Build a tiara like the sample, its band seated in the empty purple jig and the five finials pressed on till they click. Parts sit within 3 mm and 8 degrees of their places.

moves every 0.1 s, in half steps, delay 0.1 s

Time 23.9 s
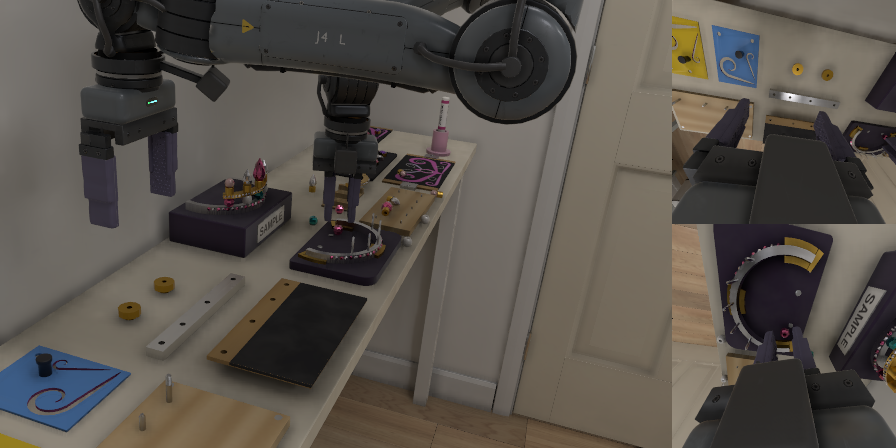C523 R509597487500600500400500498026e559505540 L451568412500600500533500594094e538518388

hold
hold
hold
R498504501
R500508500
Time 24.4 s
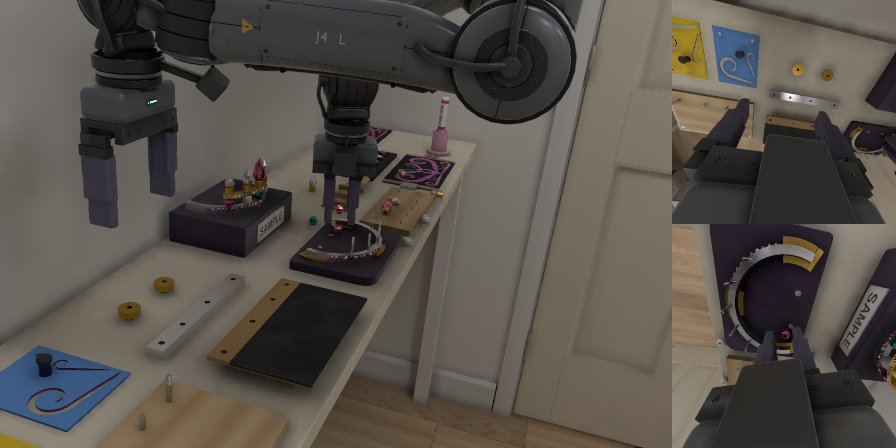C523 R509598487500600500400500499026e560505540 L451568412500600500533500594094e538518388

R500514500
R500520500
R500520500
R499514498
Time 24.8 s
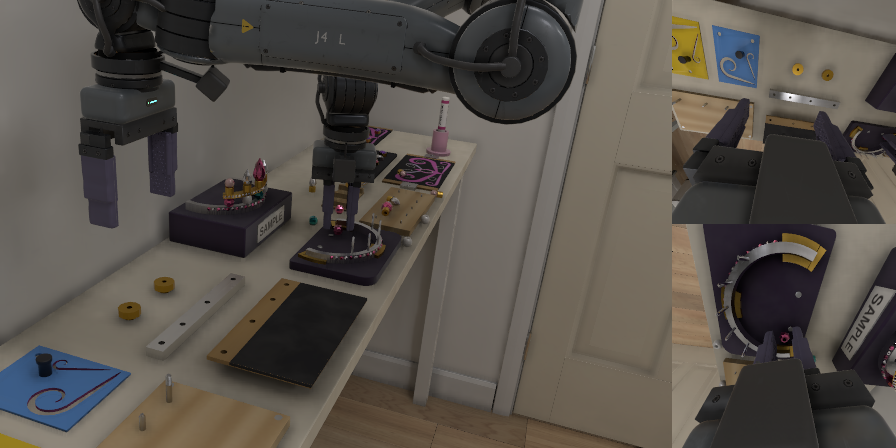C523 R509601487500600500400500499026e559505539 L451568412500600500533500594094e538518388

R500508500
R500504500
hold
hold
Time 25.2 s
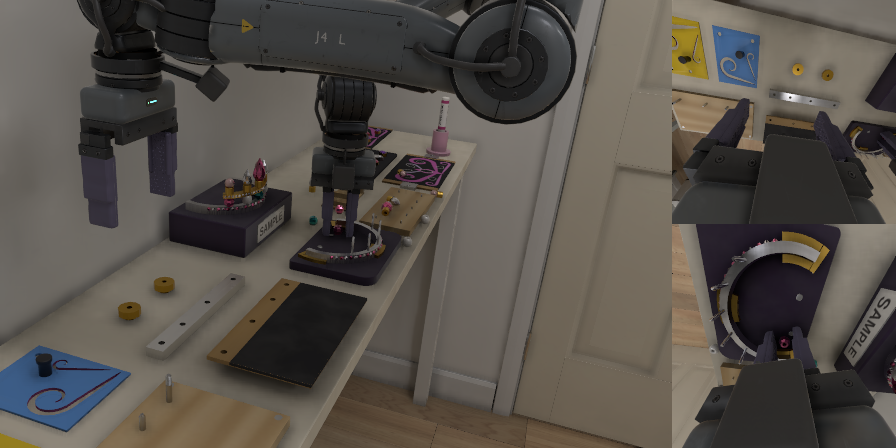C523 R509603487500600500400500499026e559505538 L451568412500600500533500594094e538518388

R500500500500500500475
hold
hold
hold
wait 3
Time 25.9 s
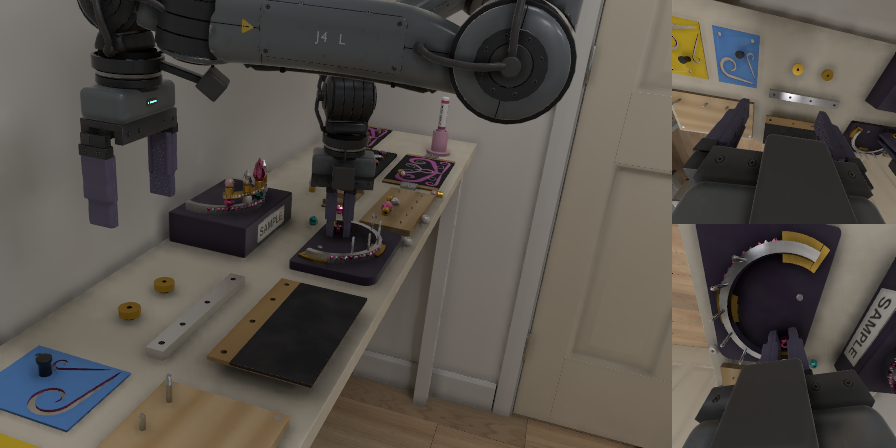C523 R509603487500600500400500499014e559505538 L451568412500600500533500594094e538518388

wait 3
R500496500
R501488497500502500500
R503470484500512500500
R505454468500524500500
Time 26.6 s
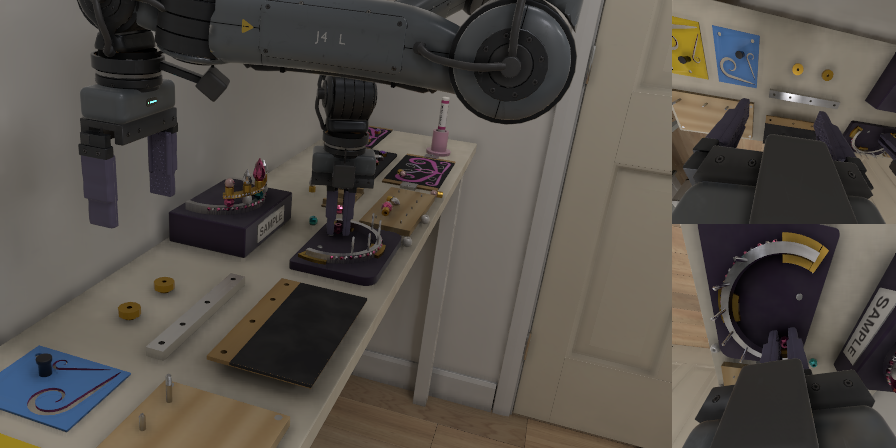C523 R509602486500600500400500499014e559505539 L451568412500600500533500594094e538518388

R509446445500542500500
R513448427500558500500
R514466418500566500500
R512486423498564501500
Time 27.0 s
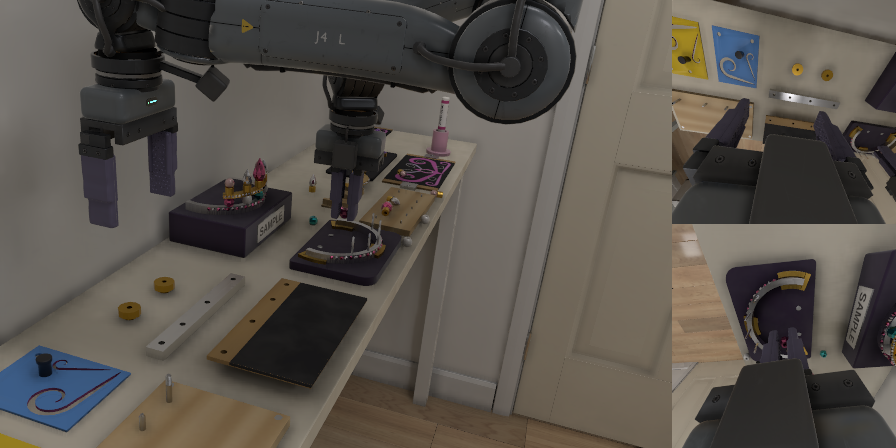C523 R511591475499600499404500530014e563510531 L451568412500600500533500594094e538518388

R509504443498546501500
R506512466500528500500
R503512484500514500500
hold
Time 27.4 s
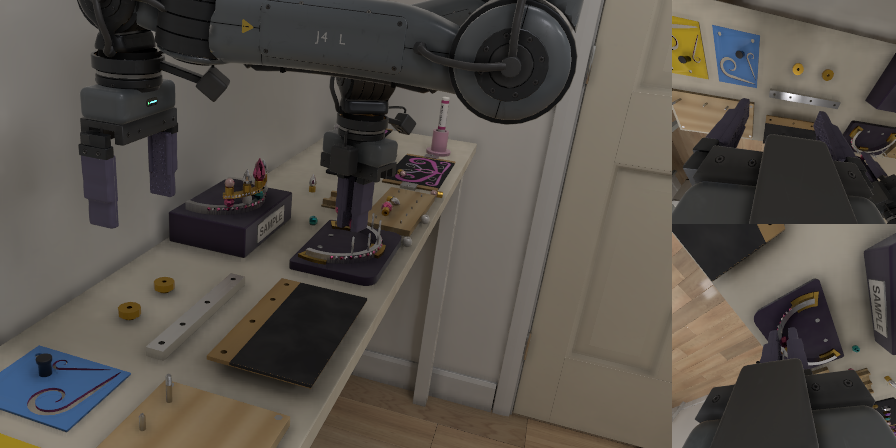C523 R513591462499600499421500562014e567514520 L451568412500600500533500594094e538518388

hold
hold
R500502500
hold
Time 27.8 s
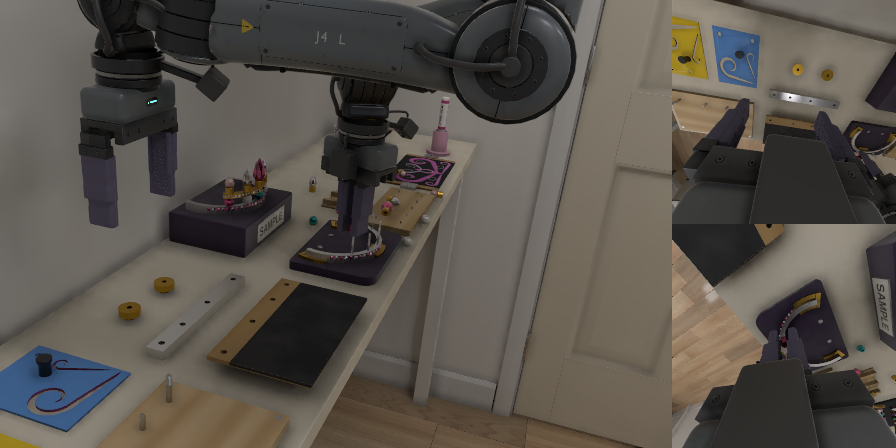C523 R513591462499600499422500563014e567514520 L451568412500600500533500594094e538518388

R500500500
hold
R500502500
R500504500
R500508500501500502500
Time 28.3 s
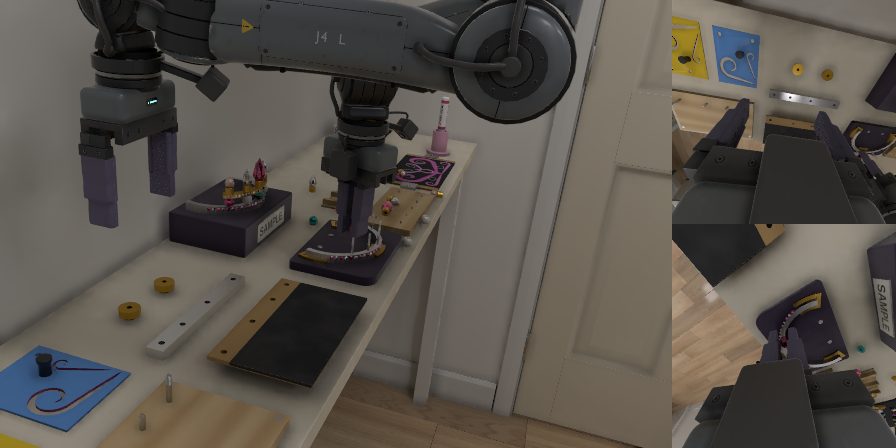C523 R513592462499600499422500563014e567514520 L451568412500600500533500594094e538518388

R500510500
R500510500
R498510501498500501500
R499510498
